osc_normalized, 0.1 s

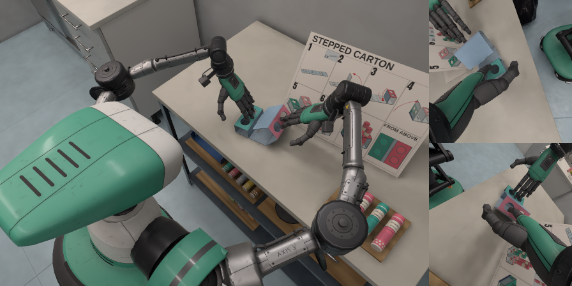R 612 -179 93, 3 -22 -98, -8 97 -22, 65, tips 90 72 72, 27 143 96, -1 160 94, -18 145 97, -38 123 85. L 565 140 80, -9 45 -89, -20 87 46, 62, tips 90 -72 73, 26 -143 96, 4 -154 101, -17 -145 98, -39 -125 83. Base. Camera 59 -368 878, 37 44 -82, 65 -75 -10

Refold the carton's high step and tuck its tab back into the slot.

[0.001, -0.026, -0.014, -0.022, -0.002, 0.000, -0.34, 0.000, 0.000, 0.000, 0.000, 0.000, 0.000, 0.010, 0.003, -0.002, 0.000, 0.000, 0.000, 0.000, 0.000, 0.000, 0.000, 0.000, 0.000, 0.000, 0.000, 0.000, 0.03, 0.000, 0.000, 0.000, 0.000, 0.000, 0.000, 0.000, 0.000, 0.000, 0.000, 0.000, 0.000, 0.000, 0.000, 0.000, 0.000, 0.000, 0.000]
